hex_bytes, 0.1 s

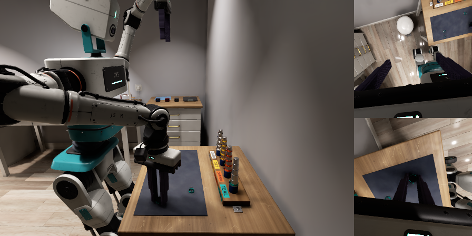R -61 403 446, 0 100 0, -89 0 45, 23. L -54 -94 963, 0 100 0, -12 0 -99, 128. Base. Camera 420, -1 31 95, 100 2 0

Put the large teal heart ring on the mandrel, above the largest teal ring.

7E37C672D8027FD6AAFF2800800800800800800000800800800
